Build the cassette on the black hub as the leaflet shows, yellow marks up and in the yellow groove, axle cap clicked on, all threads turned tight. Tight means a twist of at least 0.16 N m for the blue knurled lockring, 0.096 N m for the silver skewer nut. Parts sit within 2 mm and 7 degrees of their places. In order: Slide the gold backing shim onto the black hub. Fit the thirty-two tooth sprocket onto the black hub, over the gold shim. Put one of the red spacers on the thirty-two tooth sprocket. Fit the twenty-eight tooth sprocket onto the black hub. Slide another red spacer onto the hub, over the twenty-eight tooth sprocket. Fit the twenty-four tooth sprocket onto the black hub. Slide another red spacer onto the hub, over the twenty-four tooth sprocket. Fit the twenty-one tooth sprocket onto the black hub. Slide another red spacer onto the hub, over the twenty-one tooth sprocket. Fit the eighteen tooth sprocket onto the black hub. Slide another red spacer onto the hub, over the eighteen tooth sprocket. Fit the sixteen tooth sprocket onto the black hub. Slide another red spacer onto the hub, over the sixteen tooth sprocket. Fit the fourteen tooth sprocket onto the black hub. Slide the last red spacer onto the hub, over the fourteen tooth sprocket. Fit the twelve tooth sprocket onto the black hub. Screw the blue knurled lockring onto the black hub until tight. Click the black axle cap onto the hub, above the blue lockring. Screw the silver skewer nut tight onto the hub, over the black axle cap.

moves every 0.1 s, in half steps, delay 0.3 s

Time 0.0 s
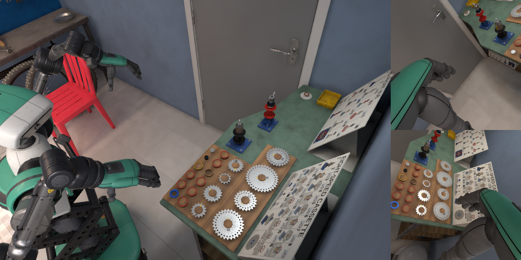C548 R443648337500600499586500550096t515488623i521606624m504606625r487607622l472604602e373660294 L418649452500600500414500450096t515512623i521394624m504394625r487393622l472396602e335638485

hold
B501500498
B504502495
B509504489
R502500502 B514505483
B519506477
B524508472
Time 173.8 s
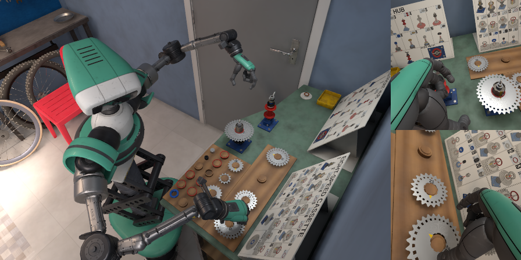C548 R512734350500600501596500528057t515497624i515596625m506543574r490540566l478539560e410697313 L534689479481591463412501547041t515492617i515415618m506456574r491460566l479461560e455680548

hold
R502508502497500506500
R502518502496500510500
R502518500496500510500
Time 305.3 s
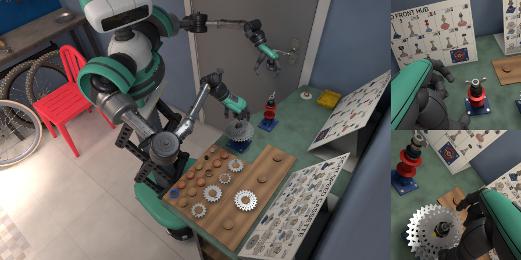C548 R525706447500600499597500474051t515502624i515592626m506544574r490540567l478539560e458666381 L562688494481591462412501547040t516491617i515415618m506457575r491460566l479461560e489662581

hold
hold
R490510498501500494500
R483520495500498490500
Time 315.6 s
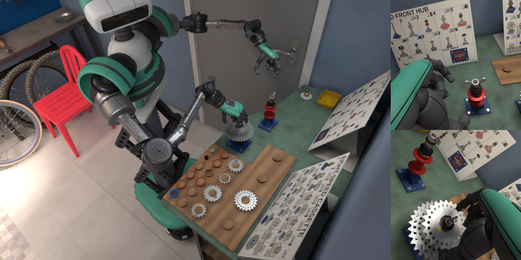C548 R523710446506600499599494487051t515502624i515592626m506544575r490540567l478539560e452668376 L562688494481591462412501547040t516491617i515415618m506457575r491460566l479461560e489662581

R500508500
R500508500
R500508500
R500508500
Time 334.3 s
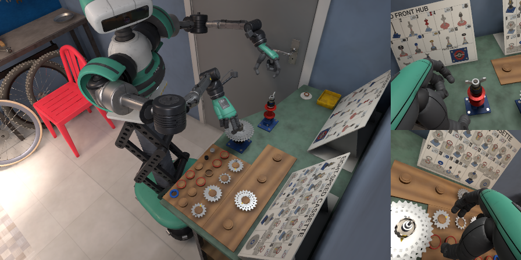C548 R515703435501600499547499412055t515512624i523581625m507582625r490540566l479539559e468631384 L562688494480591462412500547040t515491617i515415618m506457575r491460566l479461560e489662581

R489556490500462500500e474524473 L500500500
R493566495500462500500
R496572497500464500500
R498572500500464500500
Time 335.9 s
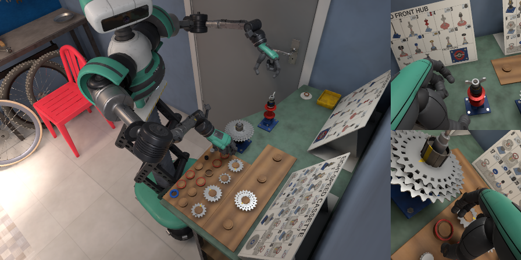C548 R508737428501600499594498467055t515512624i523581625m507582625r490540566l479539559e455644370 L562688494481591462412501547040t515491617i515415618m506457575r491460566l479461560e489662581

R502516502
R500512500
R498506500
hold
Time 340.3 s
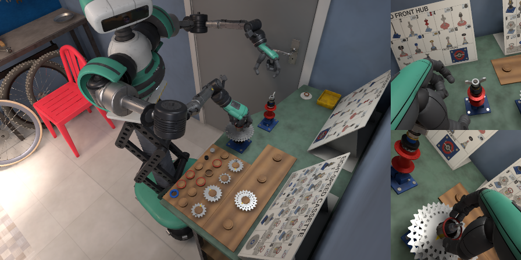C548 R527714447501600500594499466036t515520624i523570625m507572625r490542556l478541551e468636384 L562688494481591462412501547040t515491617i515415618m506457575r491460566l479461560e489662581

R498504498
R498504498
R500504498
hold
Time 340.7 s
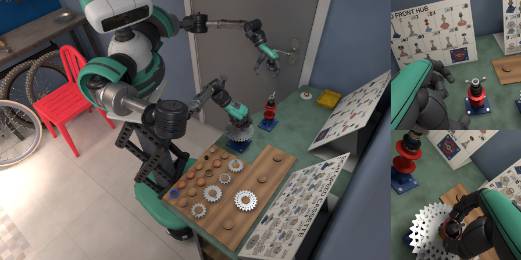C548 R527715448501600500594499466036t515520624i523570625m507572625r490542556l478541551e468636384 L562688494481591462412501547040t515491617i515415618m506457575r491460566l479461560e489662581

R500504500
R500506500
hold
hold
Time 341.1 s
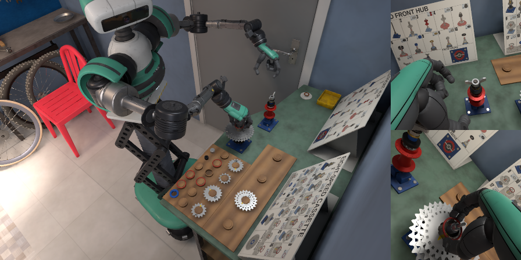C548 R527716447501600500594499466036t515520624i523570625m507572625r490542556l478541551e468637384 L562688494481591462412501547040t515491617i515415618m506457575r491460566l479461560e489662581

hold
R500510500e503498505
R500520500
R500516500
hold
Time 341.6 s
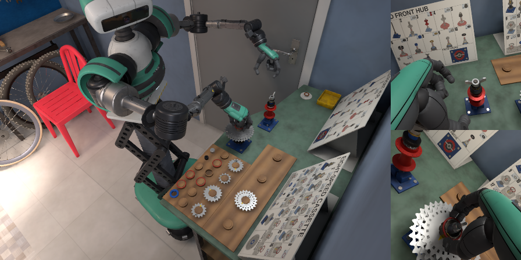C548 R528717447501600500594499466036t515520624i523570625m507572625r490542556l478541551e468637384 L562688494481591462412501547040t515491617i515415618m506457575r491460566l479461560e489662581

hold
hold
Rt500506499i500498499m500497499
Rt500501500i500499500m500499500
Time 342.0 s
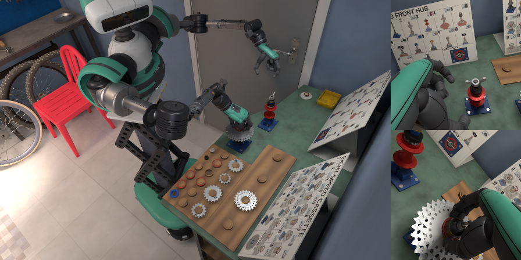C548 R528719447501600500594499466036t515520624i523570625m507572625r490542556l478541551e469638385 L562688494481591462412501547040t515491617i515415618m506457575r491460566l479461560e489662581

Rt500499500i500501500m500501500
Rt500498500i500502500m500502500
Rt500498500i500503500m500503500
Rt500497500i500503500m500503500
Rt500496500i500506500m500505500r500500503l500500502
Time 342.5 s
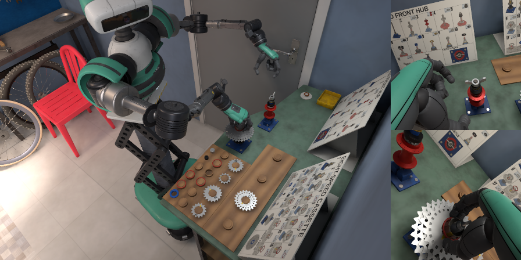C548 R528719447501600500594499466037t515519624i524571625m507572626r490542556l478541551e469638385 L562688494481591462412501547040t515491617i515415618m506457575r491460566l479461560e489662581

Rt500497500r500499504l500499503
Rr500497504l501498506
Rr500499505
Rl500500503
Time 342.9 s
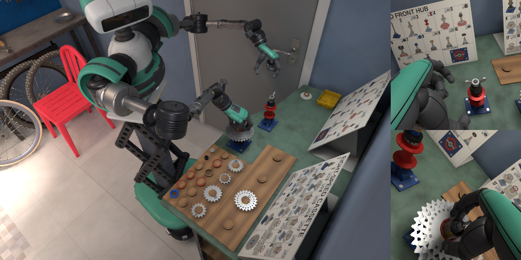C548 R528719447501600500594499466045t515516624i524575625m507576626r490542557l478541551e469638385 L562688494481591462412501547040t515491617i515415618m506457575r491460566l479461560e489662581

Rr500500504l500500502
Rr500500502l500500502
Rr500500502
hold
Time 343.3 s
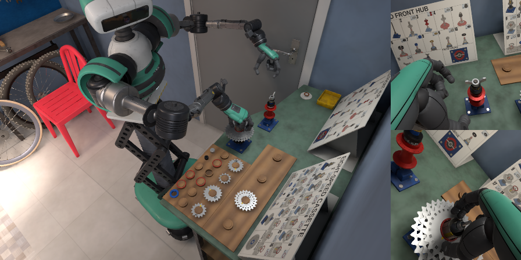C548 R528719447501600500594499466049t515514624i524579625m507579626r490540562l479539557e469638385 L562688494481591462412501547040t515491617i515415618m506457575r491460566l479461560e489662581

R498488500500498500500t500495500i500506500m500506500r500500501
R498466500498492500500t500489500i500511500m500511500
R499440494498482500500t500485500i500516500m500516500
R501420484500474502500t500483500i500516501m500517500e469450464
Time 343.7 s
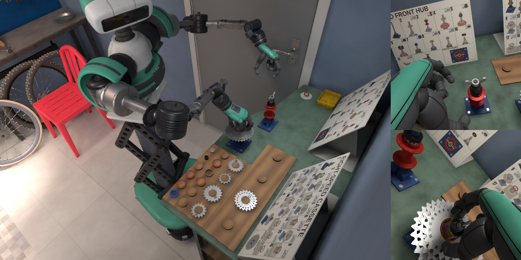C548 R528719447501600500594499466050t515514624i524579625m507579626r490541565l478540559e469638385 L562688494481591462412501547040t515491617i515415618m506457575r491460566l479461560e489662581

R499424459500470502500t500485499i500515500m499515500e450452445
R498450429500468500500e430468432 Le500496500
R496482404502468500500m500504499e415484425
R496504392502472500500
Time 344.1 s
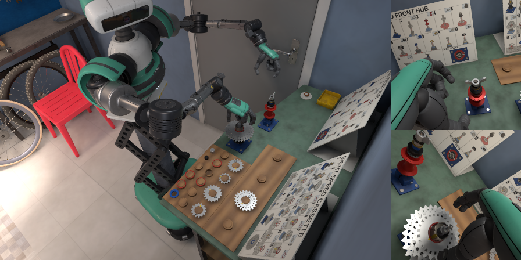C548 R528706445501600499598499480088t515496625i524599626m507598626r490540566l478540559e465632380 L562688494481591462412501547040t515491617i515415618m506457575r491460566l479461560e489662581

R498512392500472500500
R499520396500470500500
R496530400500468502500
R496536400500470500500e449504477
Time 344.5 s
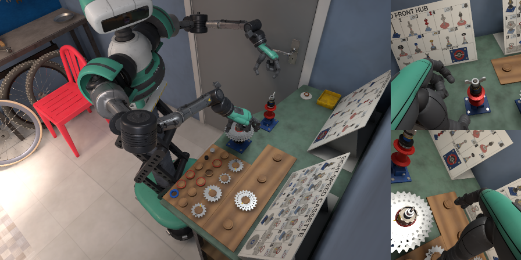C548 R527703426501600500600499501096t515490624i524602625m507604625r490540566l478540559e450627367 L562688494481591462412500547040t515491617i515415618m506457575r491460566l479461560e489662581

R497538398500470500500e455514480
R499538396500470500500e460526483
R497542396500470500500
R497540398498470500500
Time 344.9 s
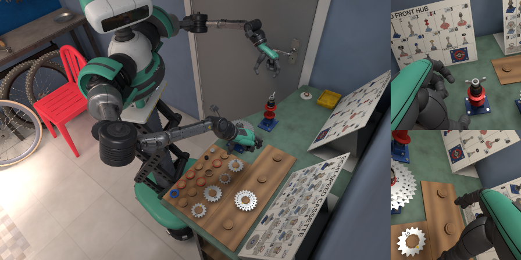C548 R526709405501600500597499523096t515490624i524602625m507604625r490540566l478540559e436629359 L562688494481591462412501547040t515491617i515415618m506457575r491460566l479461560e489662581

R497542408498470500500
R498544425500468500500
R498554441500470500500
R499566457500474498500
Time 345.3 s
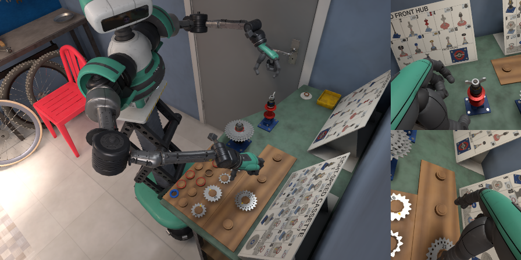C548 R525718384501600500590499543096t515490624i524602625m507604625r490540566l478540559e429635356 L562688494481591462412501547040t515491617i515415618m506457575r491460566l479461560e489662581

R498568473500480498500
R498556486498484500500
R501534496498490500500
R500514500
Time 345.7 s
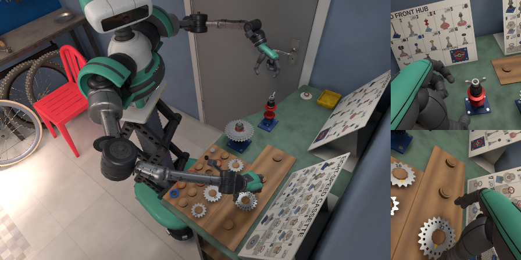C548 R525728373501600501581499558096t515490624i524602625m507604625r490540566l478540559e432645357 L562688494481591462412501547040t515491617i515415618m506457575r491460566l479461560e489662581

hold
hold
hold
R498514500
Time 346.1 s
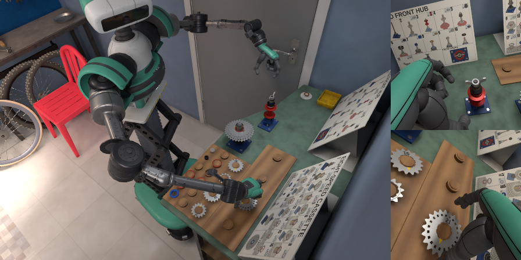C548 R525736371501600501576499564096t515490624i524602625m507604625r490540566l478540559e435650359 L562688494481591462412501547040t515491617i515415618m506457575r491460566l479461560e489662581

R496526501e510508504
R496528501
R498520500
R498518500
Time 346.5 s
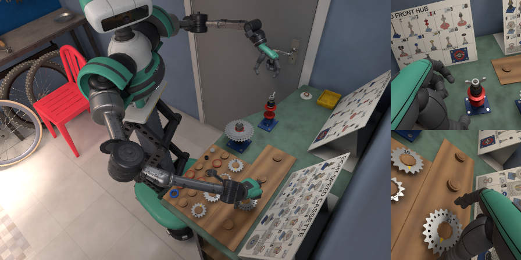C548 R525737371501600501577499564096t515490624i524602625m507604625r490540566l478540559e435651360 L562688494481591462412501547040t515491617i515415618m506457575r491460566l479461560e489662581

R498514500
hold
hold
hold
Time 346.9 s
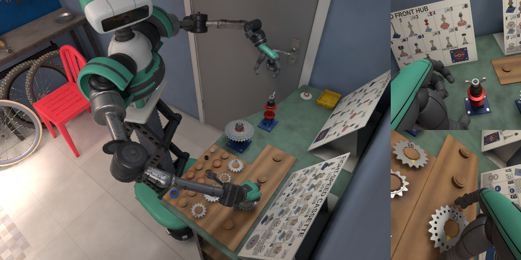C548 R524742371501600501577499564096t515490624i524602625m507604625r490540566l478540559e436653360 L562688494481591462412501547040t515491617i515415618m506457575r491460566l479461560e489662581

hold
R502500500t500505501i500499500m500496500
Rt500507501i500493500m500494500
Ri500493500
Rt500504500i500497499m500494500
R500498502t500501500i500504499m500499500
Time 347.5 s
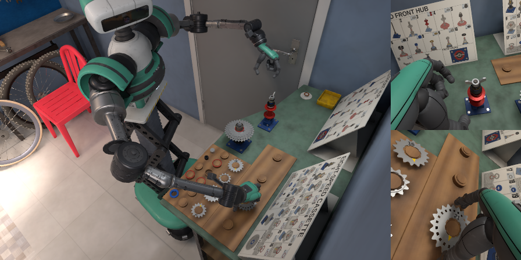C548 R524743371501600501577499564096t515490624i524602625m507604625r490540566l478540559e436653361 L562688494481591462412501547040t515491617i515415618m506457575r491460566l479461560e489662581

Rt500505501i500501500m500498500r500500499l501500499
Rt500506502i500500501m500498501r500500497l501500497
Rt500507501i500497501m500495501
Rt500504500m500496500l500500499
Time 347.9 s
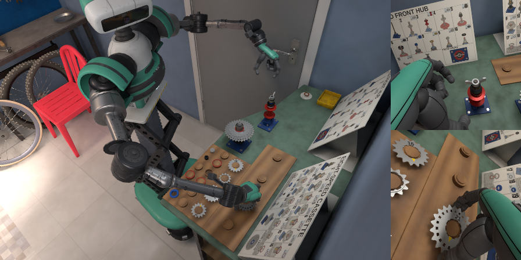C548 R524743371501600501577499564086t515496624i524596625m507597625r490540566l478540559e436653361 L562688494481591462412501547040t515491617i515415618m506457575r491460566l479461560e489662581

R500500500t500501500i500500499m500499500r500500501l500500501
Rt500499500i500502500m500501500r500500502l500500502
Rt500498500m500502499
Rt500498500i500503500m500503500
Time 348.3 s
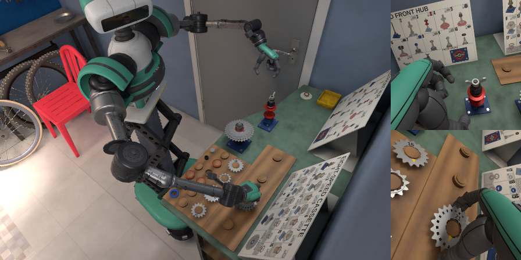C548 R524743371501600501577499564085t515498625i524597626m507597626r490540563l479540557e436653361 L562688494481591462412501547040t515491617i515415618m506457575r491460566l479461560e489662581

Rt500497500i500503500m500503500
Rt500497499m500504500r500500501
Rl500500501
Rt500498500
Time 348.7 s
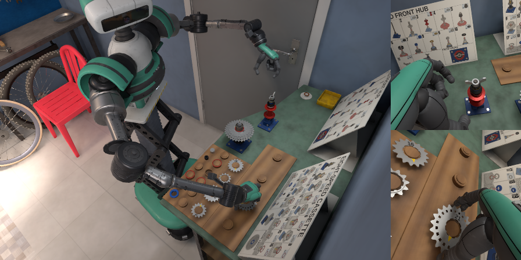C548 R524743371501600501577499564089t515495625i524600626m507599625r490540565l479540558e436653361 L562688494481591462412501547040t515491617i515415618m506457575r491460566l479461560e489662581

hold
hold
Rt500507501i500496500m500494501
R500500498
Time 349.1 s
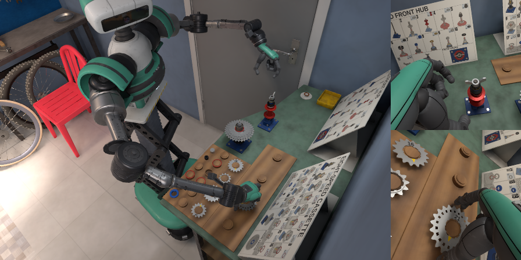C548 R524743371501600501577499564096t515491624i524602625m507603625r490540566l479540559e436653361 L562688494481591462412501547040t515491617i515415618m506457575r491460566l479461560e489662581

Rt500506500i500496500m500495500
Rt500503500i500496500m500496500
Rt500501500i500499500m500499500
Rt500506501i500499500m500498500r500500498l500500498
Rr500500497
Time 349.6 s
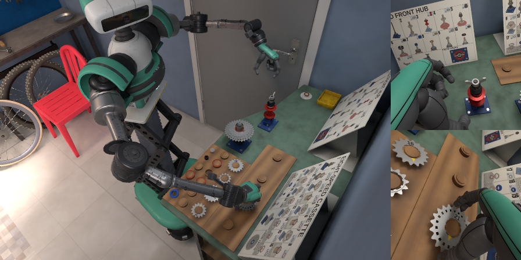C548 R524743371501600501577499564086t515497624i524598626m507598625r490540566l479540559e436653361 L562688494481591462412501547040t515491617i515415618m506457575r491460566l479461560e489662581

Rt500508501i500497500m500497500l501500497
R500498500m500496500r500500497
R500492500r500500497l501501498
R500488500l500500498
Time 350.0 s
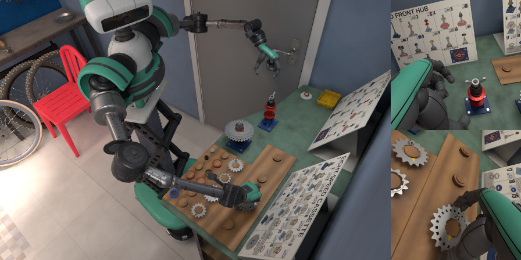C548 R524743371501600501577499564085t515498625i524597625m507598625r490540564l478540558e436653361 L562688494481591462412501547040t515491617i515415618m506457575r491460566l479461560e489662581

R500486500i499497501r500501497l500500498
R498486500
R498490500
Rr499501499l500501499
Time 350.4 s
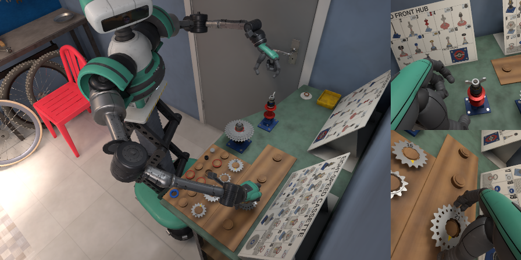C548 R524742371501600501576499564084t515498625i524597625m507598625r490540561l479540555e436653360 L562688494481591462412501547040t515491617i515415618m506457575r491460566l479461560e489662581

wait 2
R500492500
R500482500
R500466500500508500500
R500452500502516500500
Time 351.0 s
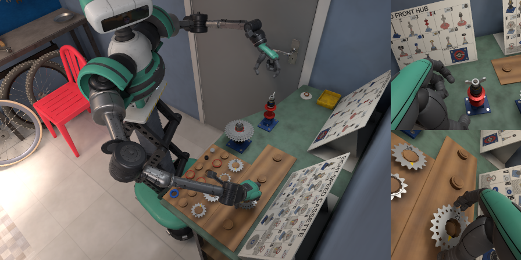C548 R524740371501600501577499564084t515498625i524597625m507598625r490542558l478541553e435652360 L562688494481591462412501547040t515491617i515415618m506457575r491460566l479461560e489662581

R499430508500524500500e472450483
R501414518500532500500e472440483
R502422539500536500500
R501444557500536500500
